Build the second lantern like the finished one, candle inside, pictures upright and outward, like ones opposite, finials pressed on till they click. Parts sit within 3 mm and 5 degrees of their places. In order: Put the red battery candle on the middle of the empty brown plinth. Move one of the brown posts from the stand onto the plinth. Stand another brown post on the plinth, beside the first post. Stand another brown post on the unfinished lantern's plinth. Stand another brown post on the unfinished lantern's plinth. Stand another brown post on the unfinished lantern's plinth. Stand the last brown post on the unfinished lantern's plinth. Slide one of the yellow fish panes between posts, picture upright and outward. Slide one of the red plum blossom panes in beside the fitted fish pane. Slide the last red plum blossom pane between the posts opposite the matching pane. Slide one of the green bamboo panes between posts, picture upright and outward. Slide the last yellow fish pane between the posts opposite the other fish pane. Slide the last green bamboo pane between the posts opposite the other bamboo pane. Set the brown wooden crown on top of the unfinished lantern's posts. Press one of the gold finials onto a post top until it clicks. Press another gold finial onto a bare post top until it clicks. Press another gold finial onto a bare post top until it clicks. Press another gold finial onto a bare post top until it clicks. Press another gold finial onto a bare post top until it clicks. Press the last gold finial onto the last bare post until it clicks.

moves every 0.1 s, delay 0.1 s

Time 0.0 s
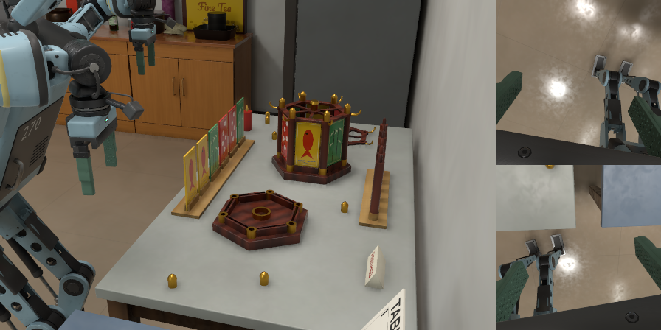C524 R432599466500600500493500400110e364546429 L420595650499600500492500400110e371553708

hold
R500497500e498494501 L500497500e498494499
R500489500500500499500e496481504 L499489500500500499500e493482498
R499479500e494467507 L499480500e489467496
R499472500500500499500e493461509 L499474500500500499500e487458495
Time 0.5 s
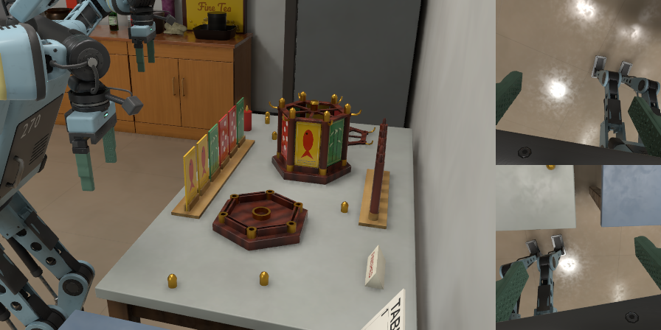C524 R432595466501600500492500400110e364543430 L420591650500600500492500400110e369550708

R499471500500500499500e494462509 L499472500500500499500e487457494
R499475500e495465508 L499475500e489460494
R500477500e496466508 L499478500e490462494
R500481500500500500500e497468508 L500480500e491464494
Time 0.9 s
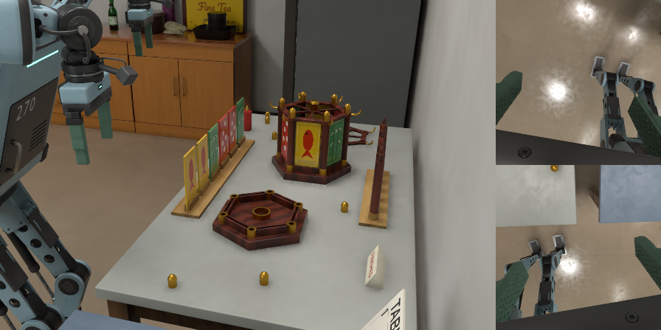C524 R431583466502600500492500400110e361526434 L419579650501600500492500400110e364532705

R500482500e497470508 L501481500e492464493
R500485499e499472508 L501484500e494465493
R501491500500500501500e502473510 L501489500500500501500e496465492
R502500500500500502500e505483508 L502497499500500502500e500474492
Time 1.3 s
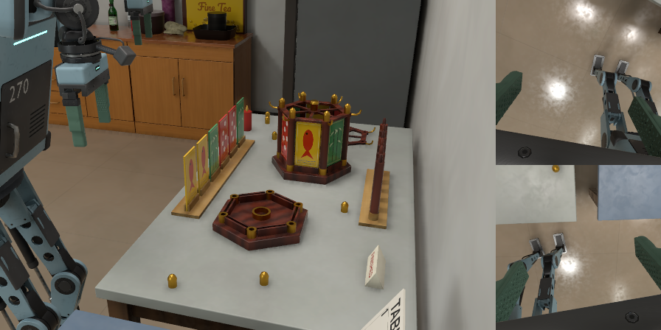C524 R431575466502600500492500400110e359513437 L419571650501600500492500400110e361516702

R502505500 L503503500
R501505499500500501500
R500497500 L500498500
hold
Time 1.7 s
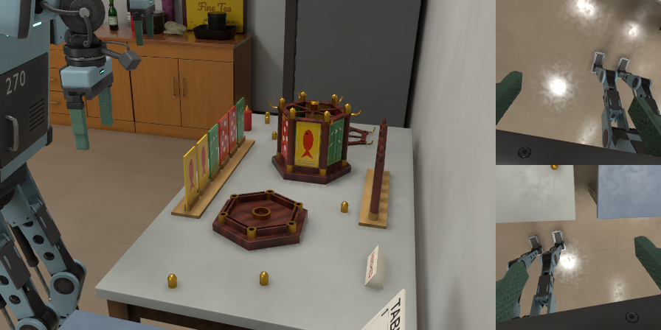C524 R432577466499600500492500400110e361509439 L420572650499600500492500400110e361510700

L498499500500500500460
L499506512500506502460
L499516529501515503460
L499524546502523505470
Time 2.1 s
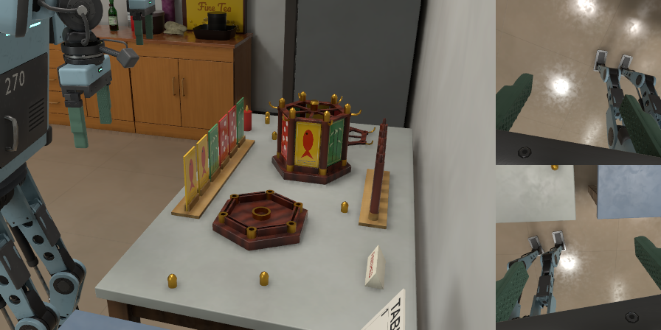C524 R432576466500600500492500400110e361509439 L419574654497600500485500401083e361512701

L498528556502528506500
L497529556503530507500e490548519
L498528552504529506500e490536512
L500527550505528505500e490508503
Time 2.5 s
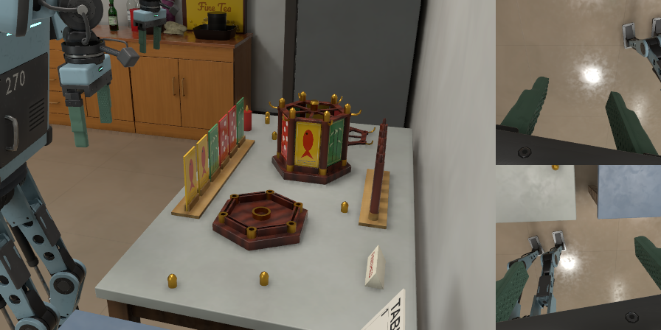C524 R432576466500600500492500400110e361509439 L418586677489599505447499415060e357532710

L503526550506527504500e491493499
L507523545506525504500e497498500
L513516529505519502500
L516512515504513501500
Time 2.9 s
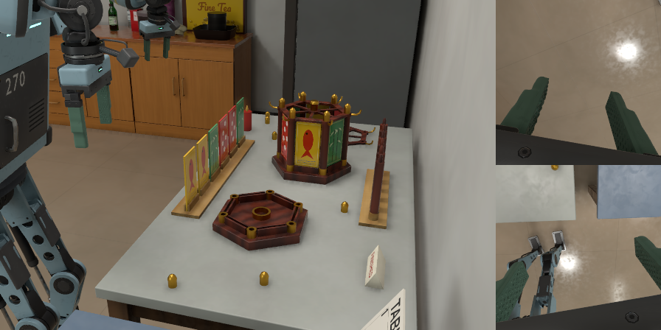C524 R432576466500600500492500400110e361509439 L420597696487598517419499441060e354534711

L517510509503510501500
L517509509502509501500e514514501
L518510509503510501500e515490496
L522511506504512501500e520471491
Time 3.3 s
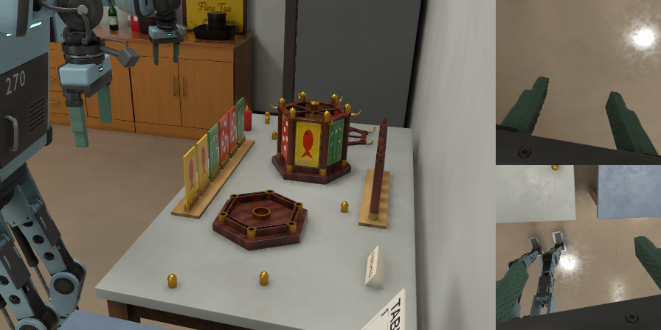C524 R432576466500600500492500400110e361509439 L428602701489597523410500457060e361540712

L525512503503513501500e526466486
L526512503503514500500e527470484
L526514504503514500500e528474482
L537518506505519500500e537481478
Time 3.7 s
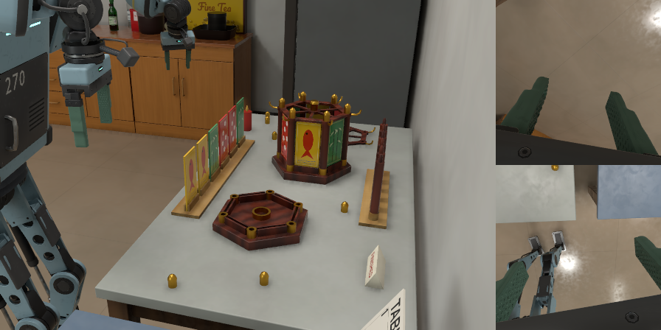C524 R432576466500600500492500400110e361509439 L439608703492595530403500476060e374527705

Re500500500 L552524508507527500500e547493474
L559531508508531500500e549507474
L562530508508532499500e544512474
L561530508508532498500e541519475
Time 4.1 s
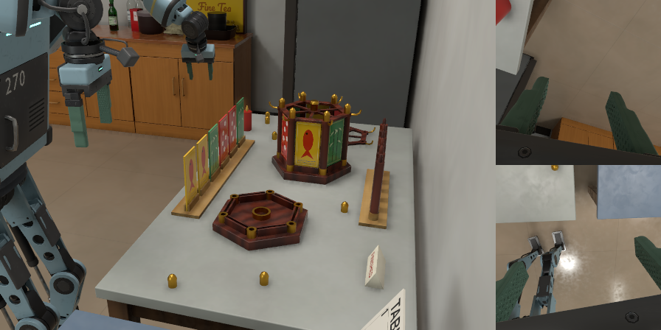C524 R432576466500600500492500400110e361509439 L460618705505592539401500513060e389526696

L562529508507532496500e535525478
L562529508507532495500
L560528508507531495500
L542521506505523496500e518529485
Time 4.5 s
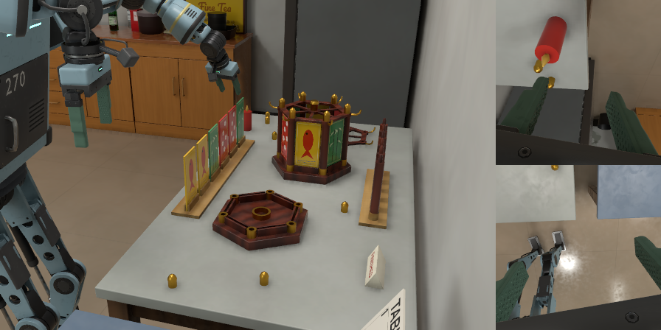C524 R432576466500600500492500400110e361509439 L490633708531587539422499562060e409542684

L521512504502512497500e512513487
L509509500500506499500e512501483
L504511498500505500500e518498475
L508505501501504499500e518496470
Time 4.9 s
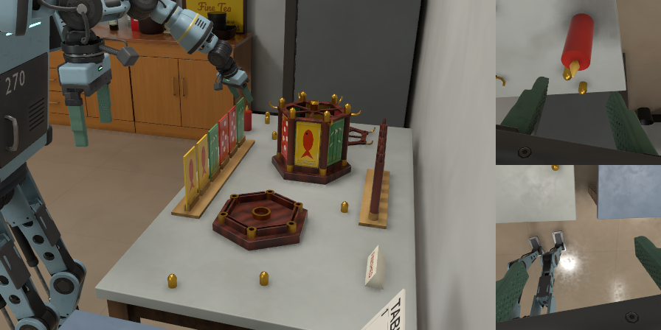C524 R432576466500600500492500400110e361509439 L496639709537586536430500572060e413545679

L509496503501502497500e511496480
L503498502e504499493
hold
hold
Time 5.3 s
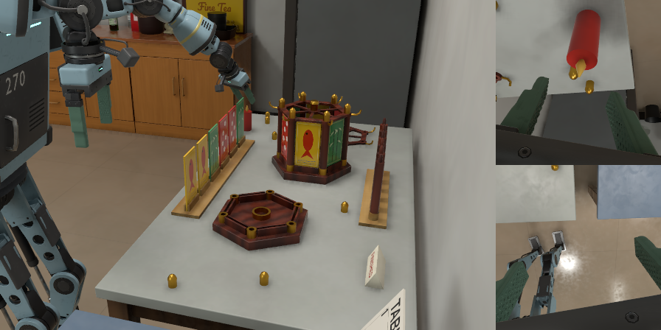C524 R432576466500600500492500400110e361509439 L498639710540584536433500574060e418544671

hold
hold
L499500500
L495500502500499500500 B502501498
L490500504 B505502496
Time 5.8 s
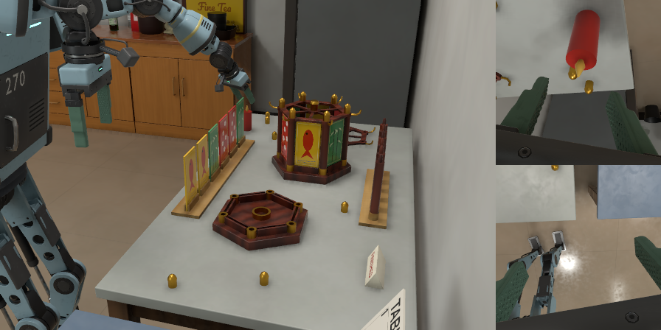C524 R432576466500600500492500400110e361509439 L498639710540584536432501574060e418544671

L486500505500499500500 B508503493
L482501507501498500500e496486503 B511503491
L479501508501498500500 B513504490
L477501508500498500500e495486503 B513504490
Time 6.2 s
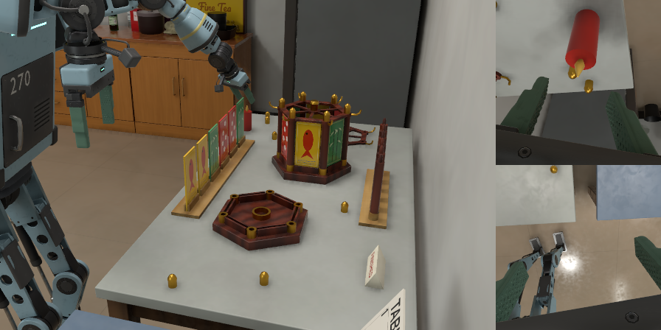C524 R433576465500600500490500400110e362509440 L498639710540584537432500574060e422539671

L477500508500498500500e495486503 B512504489
L478500508500498500500e495488503 B511504490
L481501506500498501500e496492503 B510504492
L487499505e497493502 B508503494
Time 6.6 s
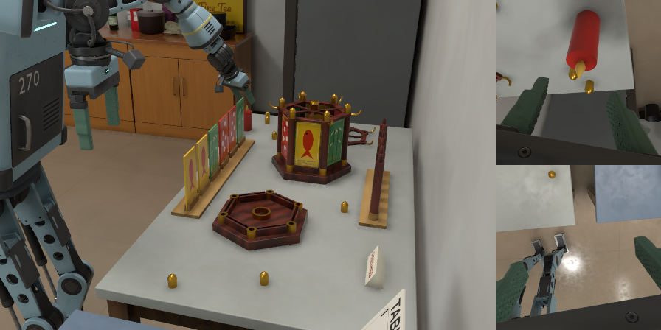C524 R436576463500600500487500401110e363509440 L497639710540584536432500574060e429533670

L493500503500499500500e498496501 B504501496
Le499499501
hold
hold
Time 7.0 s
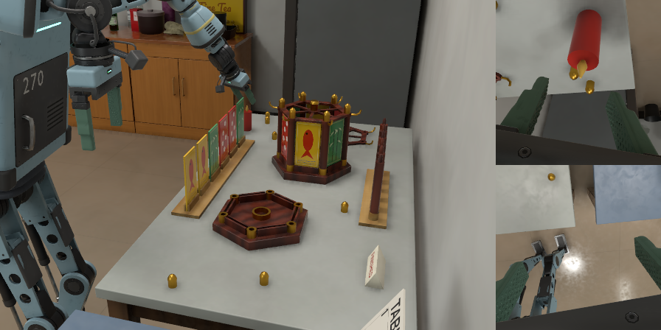C524 R436576463500600500486500401110e364509441 L498639709540584536432500574060e432531670

hold
hold
hold
hold
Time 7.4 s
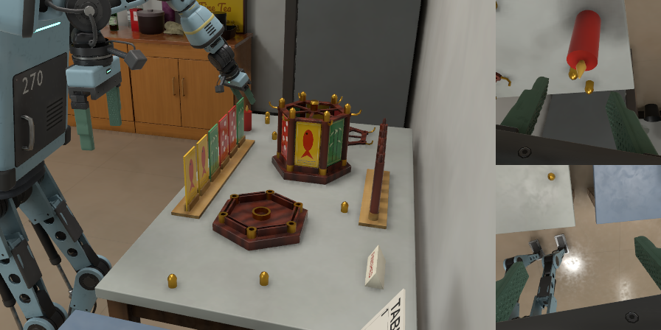C524 R436576463500600500486500401110e364509441 L498639709539584536432500574060e432531670

hold
Le496500507
Le491502517
Le488504523
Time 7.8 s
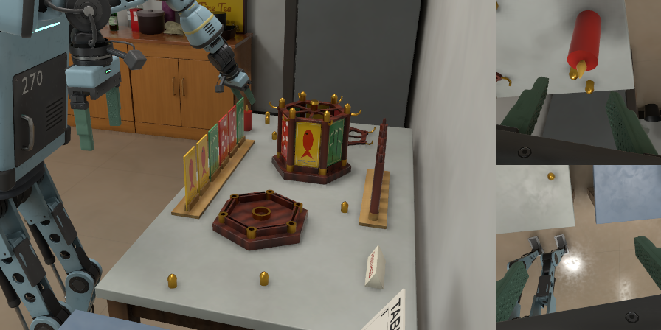C524 R436576463500600500486500401110e364509441 L498639709539584536432500573060e431532671

Le487506524
Le486508524
Le485509523
Le485511522
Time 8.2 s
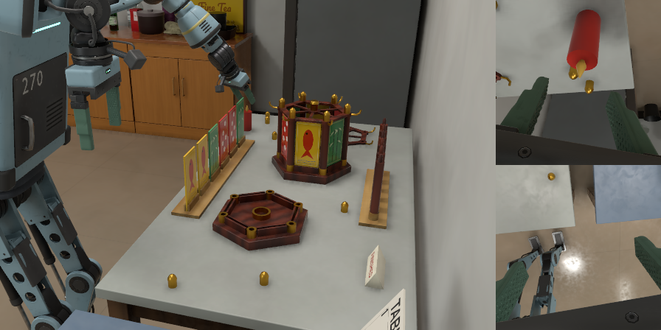C524 R436576463500600500486500401110e364509440 L498639709540584536432500574060e425534681

L499500501e486513521
Le489511516
hold
L500500500
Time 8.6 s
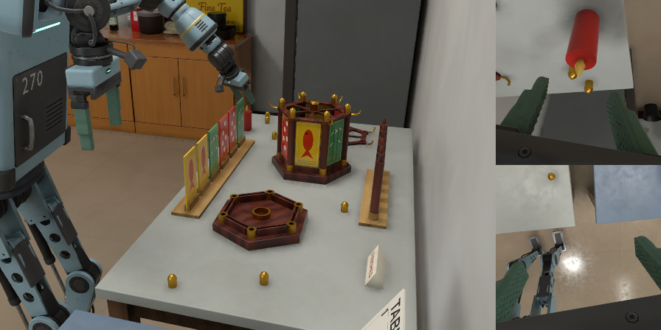C524 R436576463500600500486500401110e364509441 L498639709540584536432500574060e419539690

hold
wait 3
L499500500
L497500501 B501501499
L495500502500499500500 B503501498
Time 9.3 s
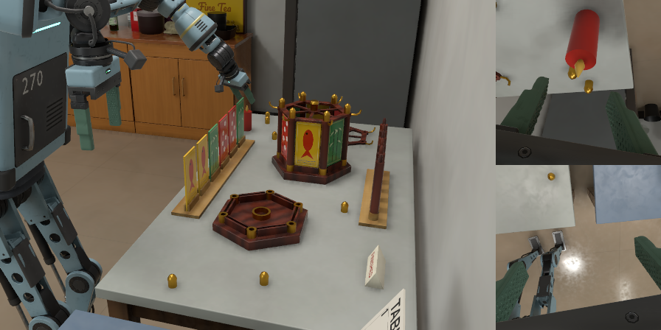C524 R436576463500600500486500401110e364509441 L497639710540584536432500574060e419539690

L494501503 B504501497
L493501503 B504501496
L491500503500499500500 B504502496
L489500504 B505502495
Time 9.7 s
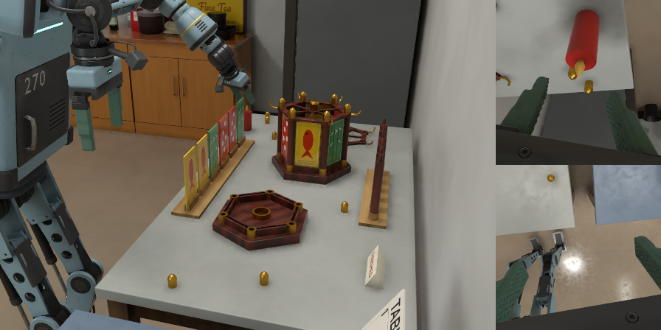C524 R437576462500600500485500401110e364509441 L498639709540584536432500574060e420538691

L489500505500499500500 B506502495
L488501505 B507502494
L487501505500499500500 B508503494
L485500505500498500500 B508503493
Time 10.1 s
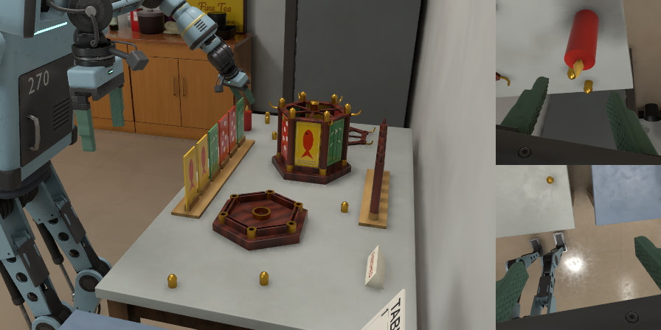C524 R438576461500600500483500401110e365509441 L497639710540584536433500574060e421537694

L483500506500498500500 B508503493
L483500506500498500500 B509503492
L482500506 B509503492
L482501506500498500500e482503514 B510504491
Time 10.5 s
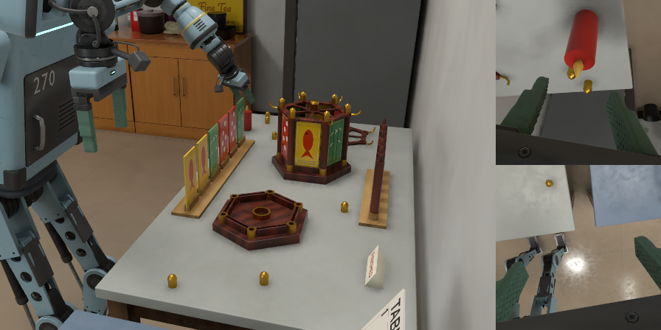C524 R439576460500600500481500402110e366509441 L497638709540584536432500574060e422537699

L481501507500498500500 B510504491
L481500508500498500500 B510504491
L480501508500498501500 B510504491
L480500506500498500500 B511504491
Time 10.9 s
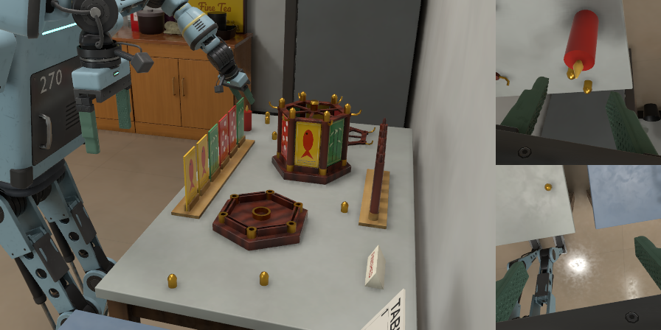C524 R441576459500600500479500402110e367509442 L497639710540584536432500573060e422538703

L480500506 B511503491
L480501507500498500500 B510503491
L481501507 B510504491
L481501506500498500500 B510504491
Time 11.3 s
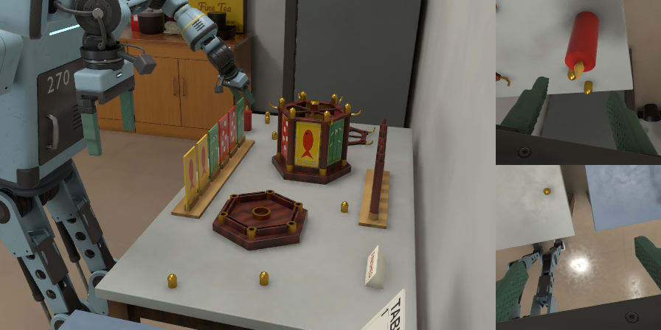C524 R442576457500600500476500403110e368509442 L497639709540584536432500573060e421540707

L481501506 B510504491
L482500507500498500500 B510503491
L483499507 B510503492
L483500506500499501500 B509503492
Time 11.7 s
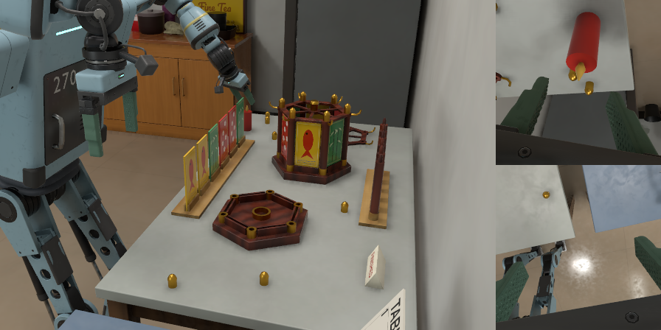C524 R444576455500600500473500404110e369509443 L497639709540584536432501573060e425536707

L484500506500499501500 B509503492
L484501506500498500500 B508503493
L486500505 B508503494
L486500504500499500500 B507503494
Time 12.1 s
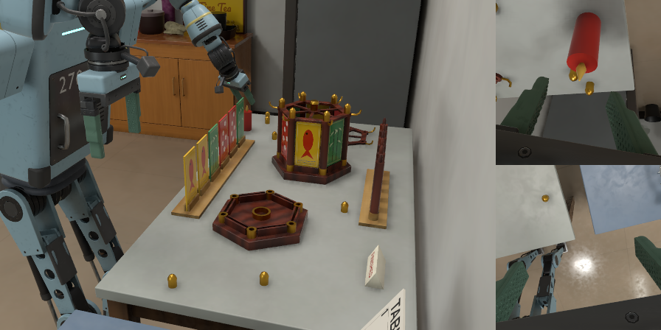C524 R445576454500600500471500404110e370509443 L497639709540584536432500574060e432531706

L488500504500499500500 B506503494
L489500504500499500500 B505502495
L491500504500499500500 B505502496
L492500503 B505501496
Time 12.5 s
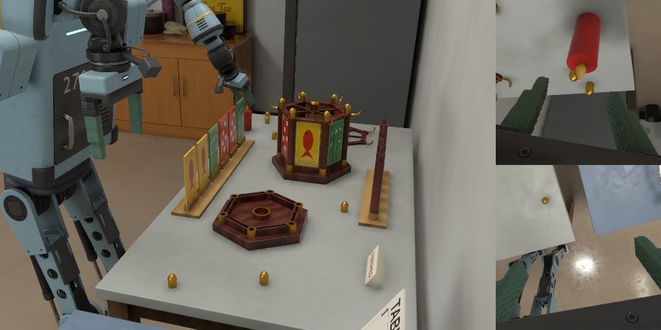C524 R446576453500600500470500405110e371509444 L497639709540584536432500574060e434528705

L494500502500499500500 B504501497
L495500502 B503501498
L496500501 B502501498
hold
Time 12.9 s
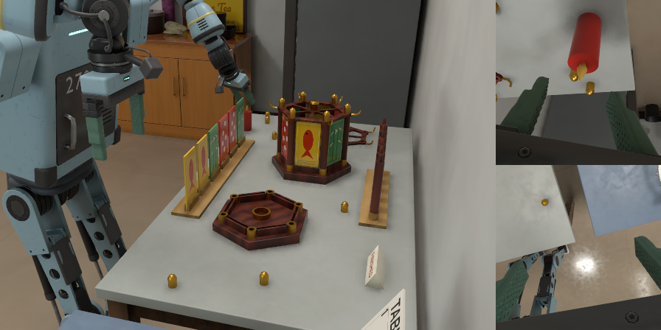C524 R447576452500600500469500405110e371509444 L497639709540584536432500574060e437527704

hold
L500500500
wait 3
Le495504504
Le491508507
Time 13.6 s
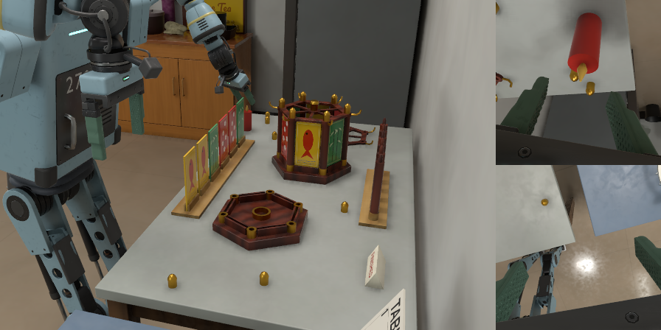C524 R447576452500600500469500405110e371509444 L497639709540584536432500574060e437527704

Le488511509
Le486512510
Le487511509
Le490511507
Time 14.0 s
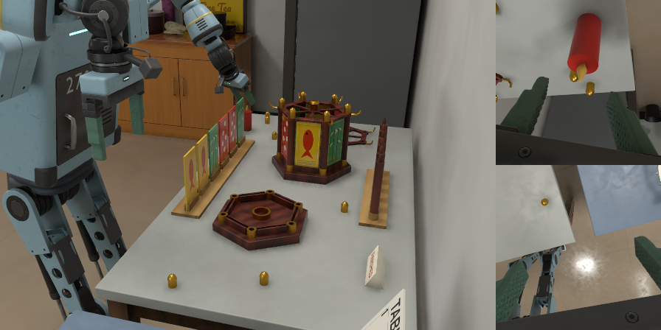C524 R447576452500600500469500405110e371508444 L497639709540584536432501574060e431532709

Le491511506
Le490510506
Le491509505
Le491510505
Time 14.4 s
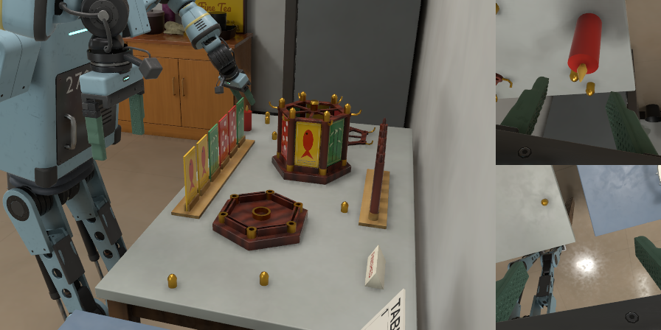C524 R447576452500600500469500405110e371509444 L497639709540584536432501574060e428536711

Le493510504
Le492509504
Le494508503
L500500499e494508503
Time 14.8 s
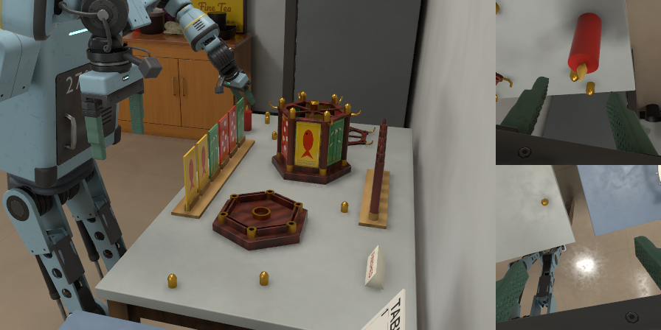C524 R447576452500600500469500405110e371509444 L497639709540584536432501574060e424540713

Le493508503
Le493509503
Le495508502
Le495508502
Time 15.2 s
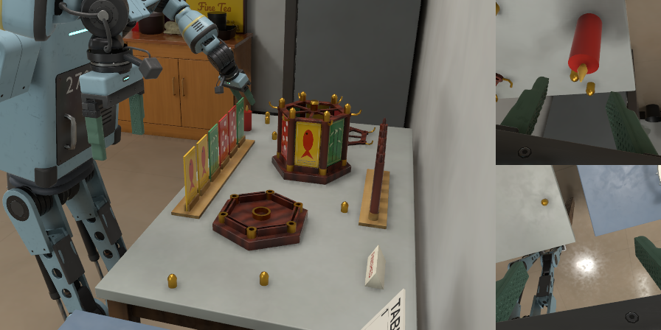C524 R447576452500600500469500405110e371509444 L497639709540584536432501574060e421544714

Le495508502
Le494509502
Le494509502
Le494508502
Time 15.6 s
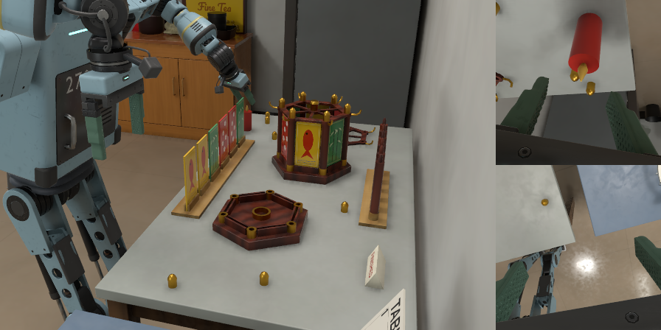C524 R447576452500600500469500405110e371509444 L497639709540584536432501574060e419547715

L500499501e493508502
Le495509501
L500500500e495509501
Le495509501
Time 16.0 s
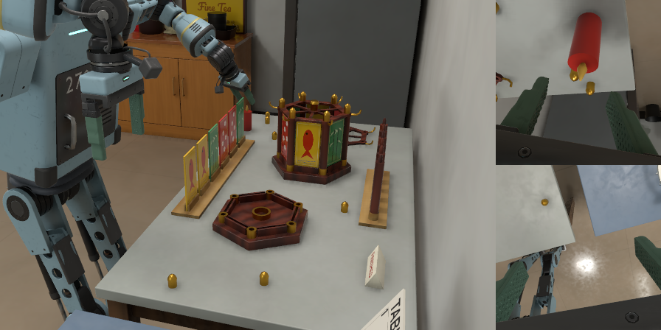C524 R447576452500600500469500405110e371509444 L497639709540584536432501573060e416551715

Le494511501
hold
hold
hold
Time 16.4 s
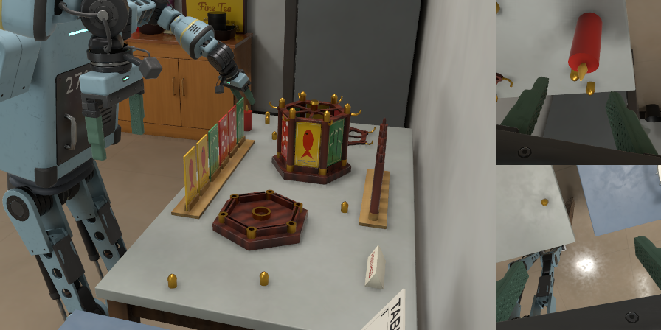C524 R447576452500600500469500405110e371509444 L497639709540584536432501573060e414554716

hold
L503506503501503501500
L505514506501505501500
L505525504501503500500
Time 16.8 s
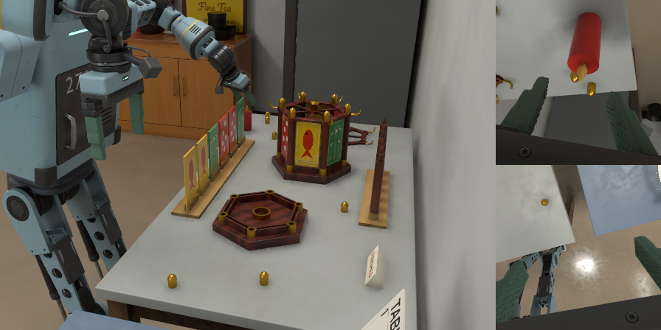C524 R446576452500600500469500405110e371509444 L498641710540584536434500575060e415554716

L502532501
L501531500
L500525500
L500514499
